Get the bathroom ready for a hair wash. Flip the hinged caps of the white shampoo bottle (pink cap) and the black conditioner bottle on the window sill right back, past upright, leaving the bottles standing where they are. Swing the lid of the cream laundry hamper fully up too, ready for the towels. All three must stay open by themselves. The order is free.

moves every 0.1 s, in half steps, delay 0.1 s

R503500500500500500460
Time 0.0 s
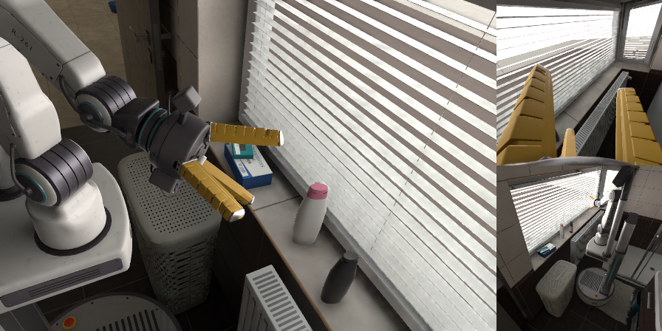C541 R514584333590522463466487407101e407535376

R510512503496498505460
R524528509491492511460
R537542515484488516500
R544552518479484519500
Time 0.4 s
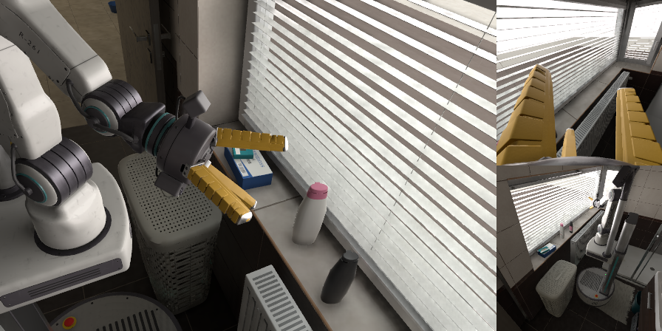C541 R518589334591526466471479407096e413534373

R546558523478482521462
R545560524478482521500
R544558526478480521500
R544558528476480519500
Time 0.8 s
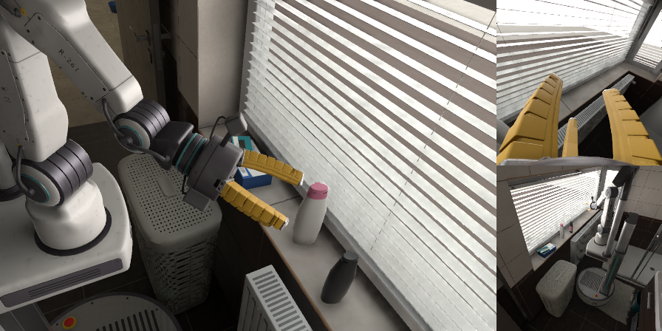C541 R526600338590534473486462408068e424534369

R541558529476480519500
R541558529478480518500
R540560530476478517500
R539562532476478514500
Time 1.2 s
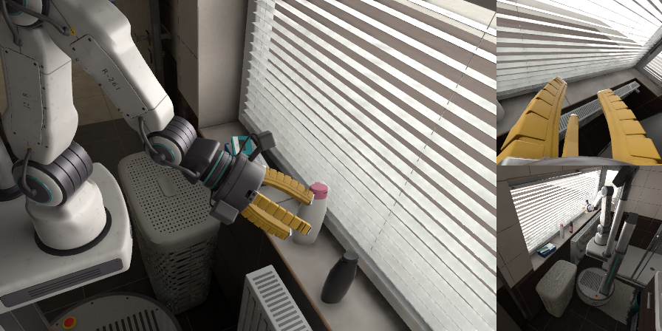C541 R536614344588543480509444418059e442536365

R537562531476478514500
R537562531476478514500
R536562532476478514500
R534564531475478511500
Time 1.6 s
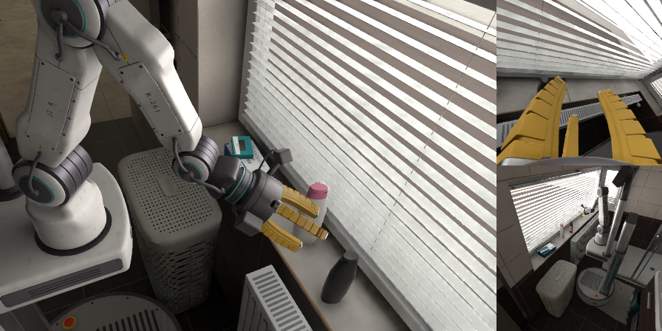C541 R544628350586549486528432432059e457542364

R533564532475476511500
R533564532475476511500
R534564531475476511500
R534564531475476511500
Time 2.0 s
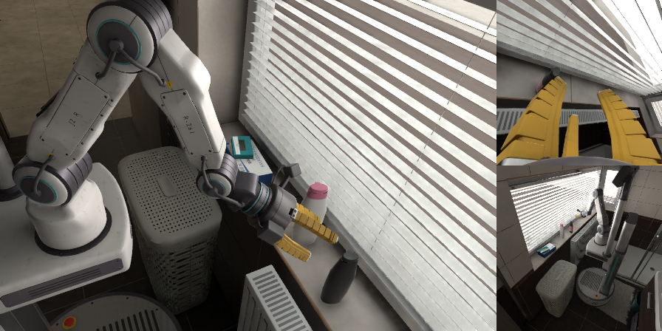C541 R552642357583555491545424453059e471550365

R533562530478478511500
R530560530482480509500
R525552526486486507500
R523544522495492506500
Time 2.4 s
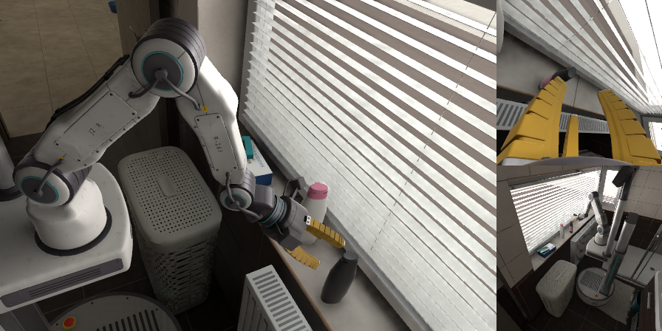C541 R558655362580559495556422471059e482558367

R519534518499496504500
R513526513500498503500
R506514508500498503500
R502506504
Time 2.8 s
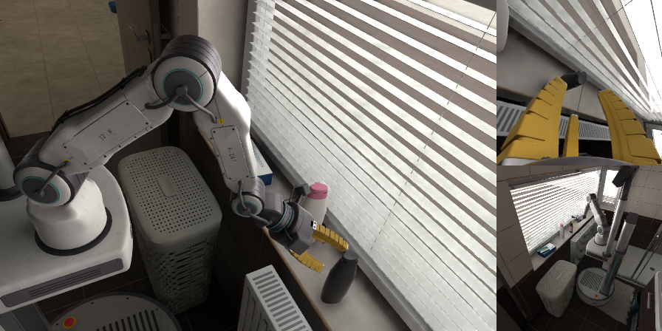C541 R561661365579561497558424472059e486562368

R500500503
hold
hold
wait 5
R511510496501500493500
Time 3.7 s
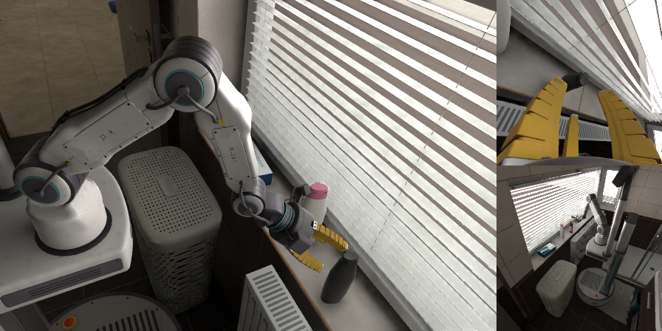C541 R561661365578562497559424472059e486563368

R524522493500502484500
R534530494499502479500
R536530494499502476500
R534524494499500476500
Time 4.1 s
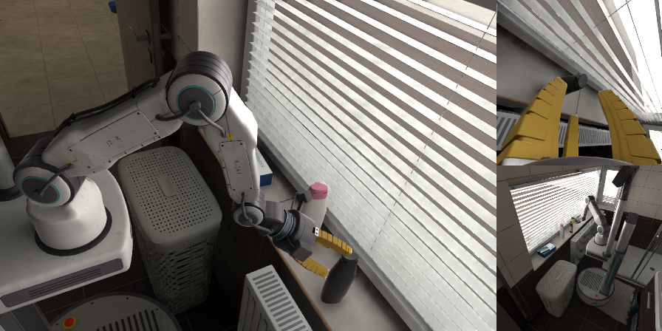C541 R567666364585552497549418472059e494573367

R529518496499500479500
R528512497499500486500
R527508496
R521502494501502498500
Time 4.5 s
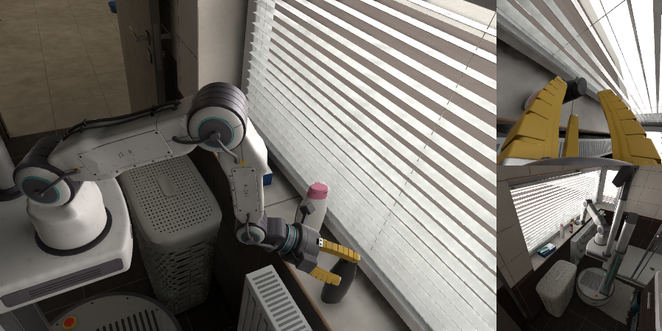C541 R573669364591541496539412473059e498581367

R513496490
R505480494
R501464498
R500468497
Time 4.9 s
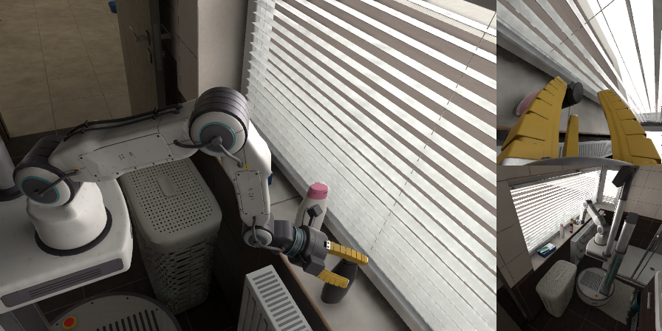C541 R576667362591541495538412472059e497579366

R502480494
R502488491500502500500
R502490491
R500490490
